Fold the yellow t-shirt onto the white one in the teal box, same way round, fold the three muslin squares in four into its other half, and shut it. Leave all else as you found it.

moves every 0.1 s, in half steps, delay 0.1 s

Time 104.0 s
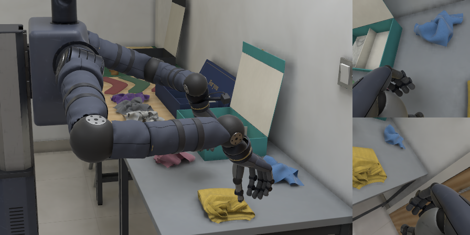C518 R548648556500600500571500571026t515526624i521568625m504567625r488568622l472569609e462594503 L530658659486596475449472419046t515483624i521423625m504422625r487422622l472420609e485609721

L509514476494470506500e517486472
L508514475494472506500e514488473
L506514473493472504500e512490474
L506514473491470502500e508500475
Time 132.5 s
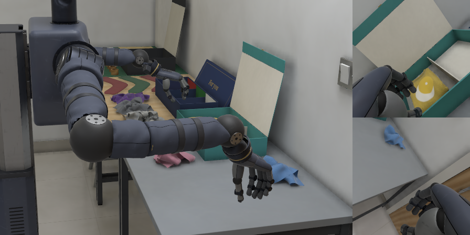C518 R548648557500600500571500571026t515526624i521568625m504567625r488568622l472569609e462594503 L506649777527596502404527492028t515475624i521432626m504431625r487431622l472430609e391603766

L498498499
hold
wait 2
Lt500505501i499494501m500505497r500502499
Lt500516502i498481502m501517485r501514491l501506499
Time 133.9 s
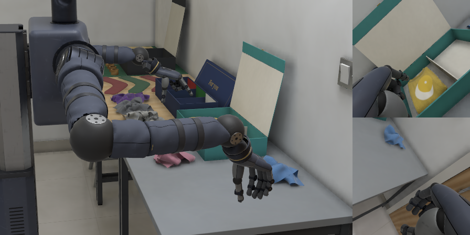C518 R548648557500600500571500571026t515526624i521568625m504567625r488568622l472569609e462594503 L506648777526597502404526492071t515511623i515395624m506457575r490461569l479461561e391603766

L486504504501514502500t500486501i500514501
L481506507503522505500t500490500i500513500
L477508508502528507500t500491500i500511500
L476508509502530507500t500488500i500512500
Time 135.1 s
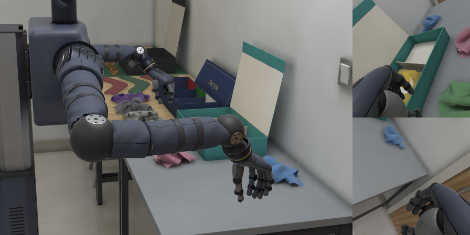C518 R548648557500600500571500571026t515526624i521568625m504567625r488568622l472569609e462594503 L493655780513599495413514547016t515475625i515433626m506456574r490460566l478461560e395604767

L482518505502530507500t500498500i499500500m501500500r499500500l501500500
L482518505503530505500i499497501m500500501r500500501l500500501
L482518505503530505500m500500501l500500501
L484520505503530505500
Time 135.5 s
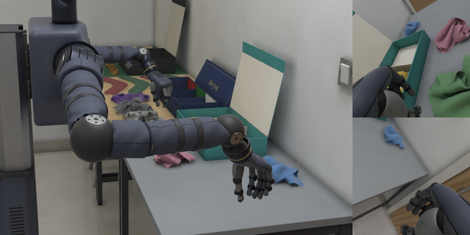C518 R548648557500600500571500571026t515526624i521568625m504567625r488568622l472569609e462594503 L489659782507600494425509565011t515472624i515435625m506456574r490460566l479461560e400606767

L484522504505530504500
L484524504505530504500
L484526504503530503500
L486528504503530503500
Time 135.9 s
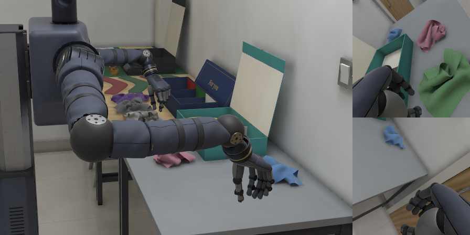C518 R548648557500600500571500571026t515526624i521568625m504567625r488568622l472569609e462594503 L485664783504600496441505581012t515472625i515434626m506456574r490460566l479461560e406610767

L486528504505530504500
L487530502505532504500
L489528503503530503500
L491524502503524503500
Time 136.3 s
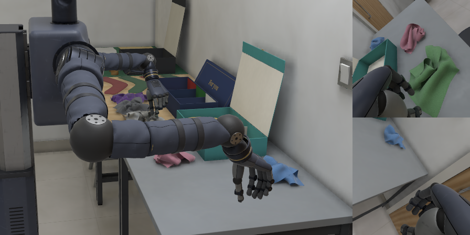C518 R548648557500600500571500571026t515526624i521568625m504567625r488568622l472569609e462594503 L482670783501600498461502592012t515472625i515434626m506456574r490460566l479461560e412613766

L493516502502516501500
L496508501502508501500
hold
L500500500
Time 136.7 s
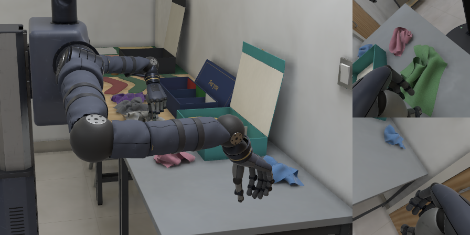C518 R548648557500600500571500571026t515526624i521568625m504567625r488568622l472569609e462594503 L481673784500600500471500596012t515472625i515434626m506456574r490460566l479461560e414614766

hold
L500502500
L500508500
L500516500
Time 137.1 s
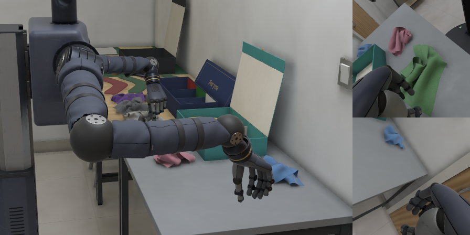C518 R548648557500600500571500571026t515526624i521568625m504567625r488568622l472569609e462594503 L481674784500600500471500596012t515472625i515434626m506456574r490460566l479461560e414614765

L502526501
L501534502
L501536502
L501534502
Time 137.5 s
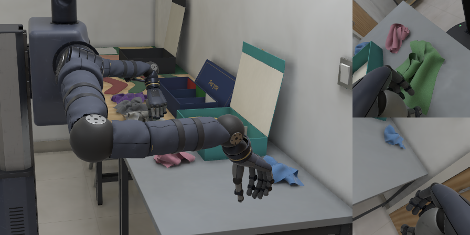C518 R548648557500600500571500571026t515526624i521568625m504567625r488568622l472569609e462594503 L481680784500600500471500596012t515472625i515434626m506456574r490460566l479461560e416617764

L502528501
L500520500
hold
L500502500
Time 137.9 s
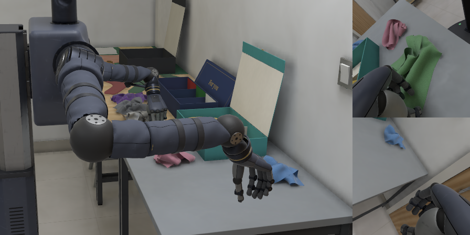C518 R548648557500600500571500571026t515526624i521568625m504567625r488568622l472569609e462594503 L481685784500600500471500596012t515472625i515434626m506456574r490460566l479461560e418619763

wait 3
L500502500
hold
hold
L500502500
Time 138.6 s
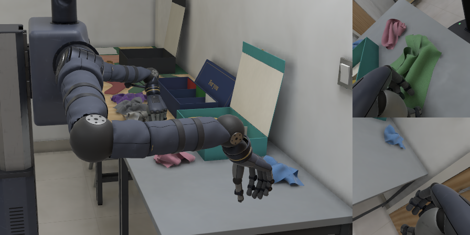C518 R548648557500600500571500571026t515526624i521568625m504567625r488568622l472569609e462594503 L481685784500600500471500596012t515472625i515434626m506456574r490460566l479461560e418619763

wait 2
L500502500
Lt500498500i500502500
L501502498t500491498i501508498m500500499r500500499l500500499
L501502496t501485496i502515496m500500497r500500497l500500497
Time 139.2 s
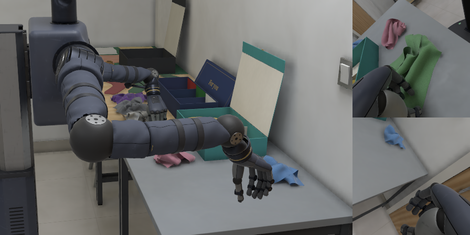C518 R548648556500600500571500571026t515526624i521568625m504567625r488568622l472569609e462594503 L481685784500600500471500596008t515470624i515437625m506456574r490460566l479461560e418619763

L502502494t502483495i503516495m500500497l501500497
Lm500500497r500500497
L501500496t501492498i501506498m500500497r500500497l501499497
L500502494i501507498m500500497r500500497
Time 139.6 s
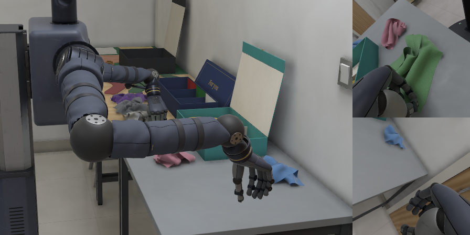C518 R548648557500600500571500571026t515526624i521568625m504567625r488568622l472569609e462594503 L482686783500600500471500596000t516458621i517447622m506456570r490460562l479461556e418619763

L499500502t499504503i499496503m500500504r500500504l500500504
Lt499503503i499497503
Lt499501502i499499502
Lt500497501i500503501l500500501
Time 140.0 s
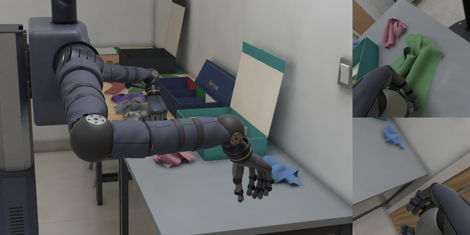C518 R548648556500600500571500571026t515526624i521568625m504567625r488568622l472569609e462594503 L482685783500600500471500596000t515460624i516446625m506456574r490460566l479461560e418619763

Lt500495500i500504500
L501498498t500494500i501505499
L501488496t500493499i501506498
L502474492t501492497i502508497r500500499l500500499
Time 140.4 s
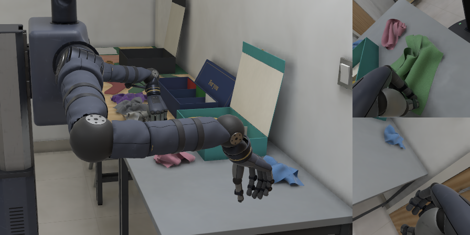C518 R548648557500600500571500571026t515526624i521568625m504567625r488568622l472569609e462594503 L482684783500600500471500596000t515459626i517447626m506456574r490460566l479461560e417619763

L502456488t502485495i503516494m500500497r500500497l500500497
L502444486t502479492i504522491
L503440484i502521491m500500497r500500497l501500497
L503442484t501493497i499507497m500500497r500500497l501499498
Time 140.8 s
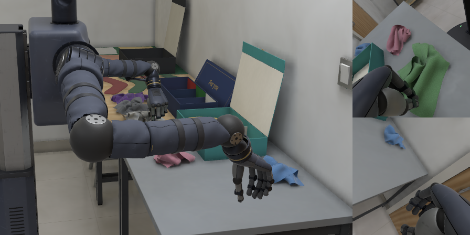C518 R548648557500600500571500571026t515526624i521568625m504567625r488568622l472569609e462594503 L482674780500600500471500596000t513458625i517450625m506456571r490460563l479461557e413615765

L503444484t502499499i500499500m500500498r499499499l500499499
L503444484500498500500t502496498i501503499m500500501r499499501l500500501
L503442482500496500500t502495498i501505499m500500501
L502442480498494499500m499500500r500499500l501500500
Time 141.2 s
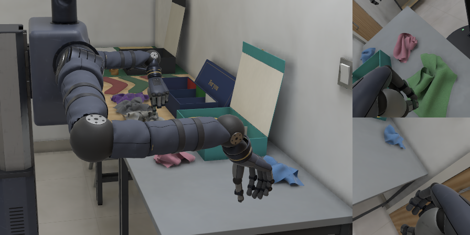C518 R548648557500600500571500571026t515526624i521568625m504567625r488568622l472569609e462594503 L483661777500600501469499595000t514459625i517448626m506456570r490459563l479460557e409610767

L502444480t501495498m500500499r500500499l500500499
L503448482500496500500t501495498i500503499
L502456486t501496498i500501499
L501470490m500500501r500500501l500500501
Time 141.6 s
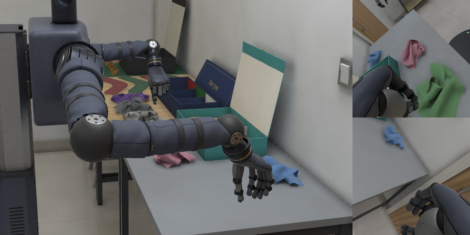C518 R548648557500600500571500571026t515526624i521568625m504567625r488568622l472569609e462594503 L483650773500600501466499594000t514460624i517450625m506456569r490459562l478460556e406605769

L500486494t501496499
Lt501496499i500499500m500500502r500500502l501500502
Lm500500502
Lt501496499i500498501m500500502
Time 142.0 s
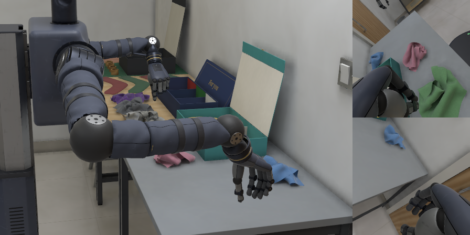C518 R548648557500600500571500571026t515526624i521568625m504567625r488568622l472569609e462594503 L483649772500600501466500594000t513461625i517451625m506456571r490459564l479460558e406605769

Lr500500501
Li500499500m500500501l500501501
Lt501494498i501503499m500500499r500500499l500501500
L500508506t501498499i500499500m500500499r500500499
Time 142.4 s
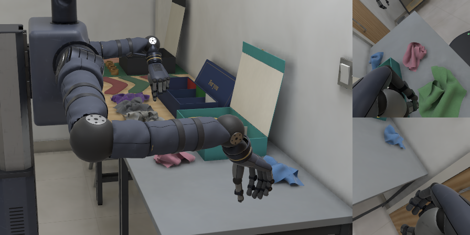C518 R548648557500600500571500571026t515526624i521568625m504567625r488568622l472569609e462594503 L483649772500600500466500594000t514461624i518450625m506456573r490460564l479461558e406605769

L498518514t501507499i499489501m500500501r500500501l500500501
L496530522498502501500t501514500i499482501m500500502r500500502
L496540528t501514500i498482500m500500502r500500502
L496546528498504499500i498490499
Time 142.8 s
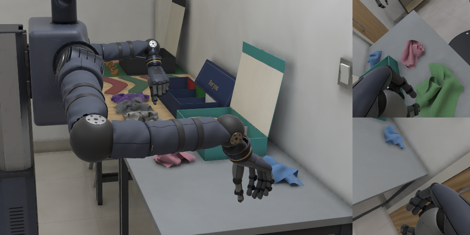C518 R548648557500600500571500571026t515526624i521568625m504567625r488568622l472569609e462594503 L483655776500600499467501594012t515472624i517434626m506456574r490460565l478461559e409608768

L496548526t500503500
L496548522500504500500i499500500
L496548520500504500500t500499500
L497550516498502499500
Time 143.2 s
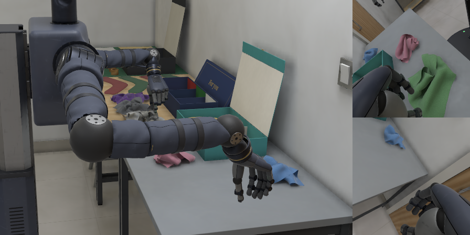C518 R548648557500600500571500571026t515526624i521568625m504567625r488568622l472569609e462594503 L482665781500600498470502595017t515475624i515431626m506456574r490460566l478461559e412612766

L497552511498502499500
L498552508
L498552508
L498544506498500499500
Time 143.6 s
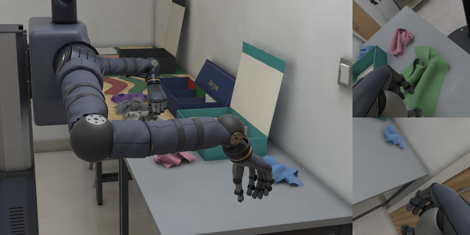C518 R548648557500600500571500571026t515526624i521568625m504567625r488568622l472569609e462594503 L481676783500600497471503596016t515474624i515431626m506456574r490460566l478461559e416617764

L499534504
L500518500
hold
L500500500
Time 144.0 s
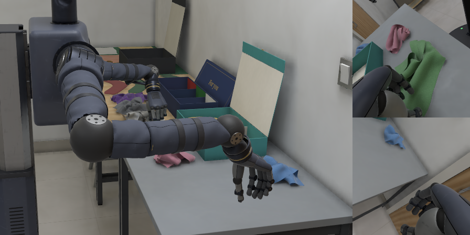C518 R548648557500600500571500571026t515526624i521568625m504567625r488568622l472569609e462594503 L481681784500600496471504596016t515474624i515431626m506456574r490460566l478461559e418619763

hold
hold
L500506500
L501514502501500498500
L501520502
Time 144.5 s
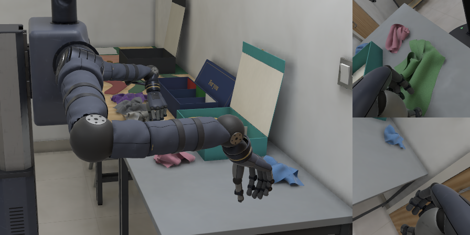C518 R548648557500600500571500571026t515526624i521568625m504567625r488568622l472569609e462594503 L482682784501600496471504596016t515474624i515431626m506456574r490460566l478461559e419619763

L501520504
L501512502
Li500501500
hold
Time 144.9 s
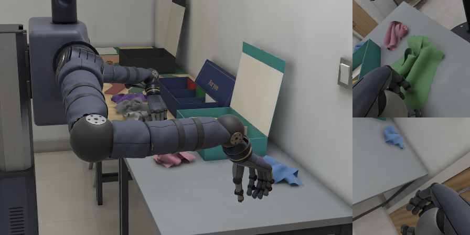C518 R548648557500600500571500571026t515526624i521568625m504567625r488568622l472569609e462594503 L482685784501600496471504596015t515474624i515431626m506456574r490460566l478461559e421620762

hold
L498500499i500501499
L500504500
L500506500i500501500
Lt500498500i500502500
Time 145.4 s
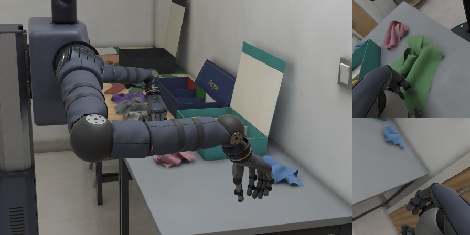C518 R548648556500600500571500571026t515526624i521568625m504567625r488568622l472569609e462594503 L482685784501600496471504596015t515474624i515433625m506456574r490460566l478461559e421620762

L500506500498500499500t501493498i501508498m500500498r500500498l501500499
L500508500t501486497i502514496m500500497r500500497l501500497
Lt500501501i500497501m500500501r500500501l500500501
Lt499507502
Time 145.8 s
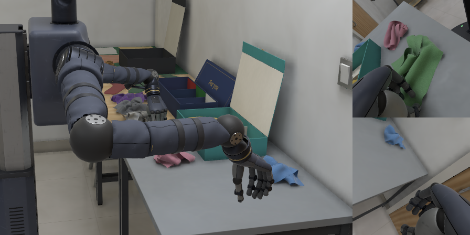C518 R548648557500600500571500571026t515526624i521568625m504567625r488568622l472569609e462594503 L482686784502600496471505596001t516465622i517441623m506456572r490460564l479461558e421620762

Lt499511503i498491502l500500502
L498508499t499511502i499497500
Lt499509502i499500500
L500510500t499509502i500501500
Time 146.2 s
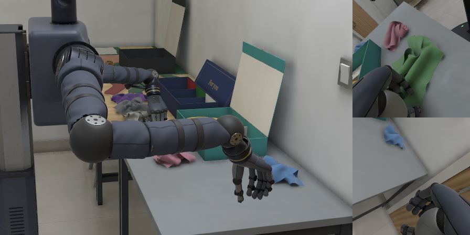C518 R548648556500600500571500571026t515526624i521568625m504567625r488568622l472569609e462594503 L482685784502600496471505596010t515470623i515433625m506456574r490460566l479461560e421620762

L500510500t499503501
L501508498t500496500i501506499m500500499r500500499l500500499
L499510498t500490498i501511497m500500497r500500497l501500497
L499508496t501485495i502515495m500500497
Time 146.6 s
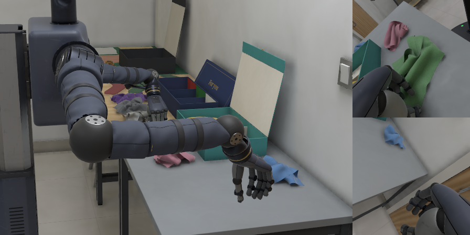C518 R548648556500600500571500571026t515526624i521568625m504567625r488568622l472569609e462594503 L482685784502600496471504596005t515468624i516439624m507456573r490460565l479461559e420620762

L500508494t501489497i501508498m500500497r500500497l501499497
L502504494t501491497i501506498m500500497r500500497l501500497
L502504494i501505499m500500497r500500497l500500498
L502506494t501493498i501506498m500500497r500500497l500500498
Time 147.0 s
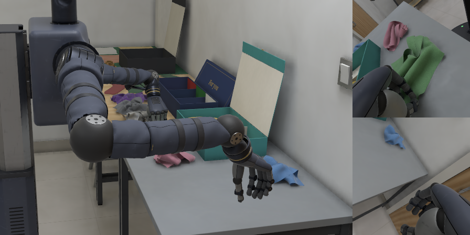C518 R548648556500600500571500571026t515526624i521568625m504567625r488568622l472569609e462594503 L482686782502600496471505596000t516458621i517447622m507456569r490460561l479461555e420621762

L502506494i501507498m500500497r500500497l500500498
L502508494t501492498m500500497l500499498
Lm500500497r500499498l500499498
L501510496t501491497i501508497m500500497
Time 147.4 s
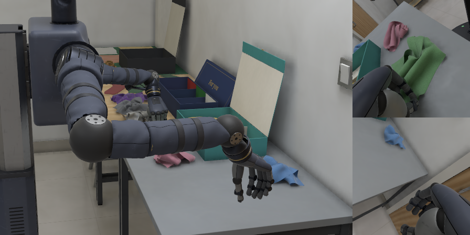C518 R548648556500600500571500571026t515526624i521568625m504567625r488568622l472569609e462594503 L482686782502600496471504596000t516458622i517447623m507456565r490460558l479460552e420621761

Lm500499498r500499498l500499499
Lt501491497m500499498r499499499l500499499
Ll500499499
L501510498r500498499
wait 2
L501504496
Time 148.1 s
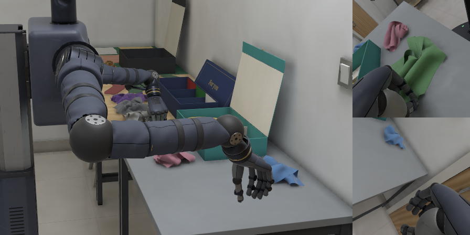C518 R548648556500600500571500571026t515526624i521568625m504567625r488568622l472569609e462594503 L482686782502600496471504596000t516458622i517447623m507455563r490457556l478458551e420621761

L502496494
L502484494t501490497i502509497
L499470496
L499466496502500501500
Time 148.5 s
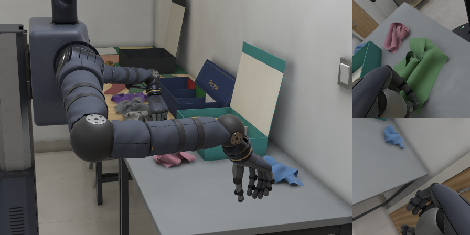C518 R548648557500600500571500571026t515526624i521568625m504567625r488568622l472569609e462594503 L483683781502600496471505596000t516457622i517447624m507455563r490457556l478458551e418620762

L501466496t501490496i501511496
L501474496t499501502i498499502m499501512r500503510l501503509
L501488496i499499502
Li500502501
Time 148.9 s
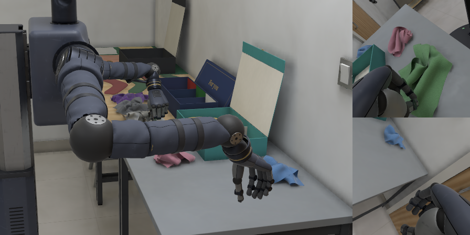C518 R548648557500600500571500571026t515526624i521568625m504567625r488568622l472569609e462594503 L483678780501600497471504596000t515459624i516445626m506457572r490460564l479461558e415618763

L500500500t501497499i501505498m500500502
Lt501496499i501506498l500499500
Lt501504500i500497500
L499502502t500515500i499485500
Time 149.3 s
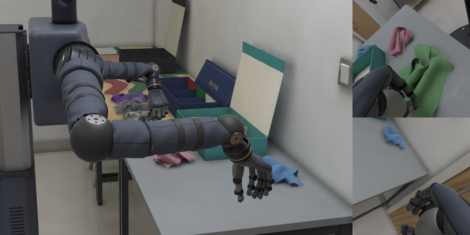C518 R548648557500600500571500571026t515526624i521568625m504567625r488568622l472569609e462594503 L483678780501600496471504596000t515459624i516447626m506456574r490460566l479461559e416618763

L498502501t500521500i499480500
L498502501i499483500
hold
L499502502502500501500
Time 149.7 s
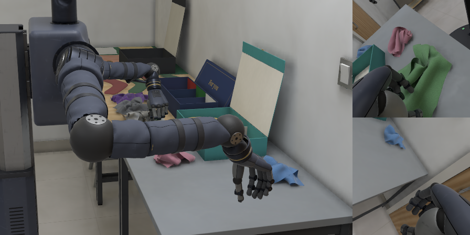C518 R548648557500600500571500571026t515526624i521568625m504567625r488568622l472569609e462594503 L483678780501600496471504596023t515479624i515426626m506456574r490460566l479461559e416618763

L498502501
L498502501t500501500
L499502502
L499502502
